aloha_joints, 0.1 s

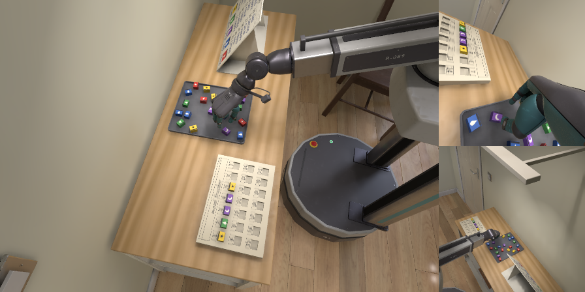R joints -18 76 84 25 -46 -43, 634 262 72, 0 0 -100, 67 75 0, 13, tips 15 25 122, 15 70 123, 6 36 87, -9 32 78, -18 32 70. Torso joints 705. Base. Camera 496 779 855, 14 -47 -87, -95 -31 1
[-0.311, 1.334, 0.084, 0.440, -0.806, -0.753, 0.14, 0.015, 0.025, 0.122, 0.015, 0.070, 0.123, 0.006, 0.036, 0.087, -0.009, 0.032, 0.078, -0.018, 0.032, 0.070, 0.705, 0.000, 0.000, 0.000]

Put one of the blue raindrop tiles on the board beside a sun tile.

[-0.222, 1.323, 0.101, 0.550, -0.900, -1.002, 0.14, 0.015, 0.025, 0.122, 0.015, 0.070, 0.123, 0.006, 0.036, 0.087, -0.009, 0.032, 0.078, -0.018, 0.032, 0.071, 0.705, 0.000, 0.000, 0.000]
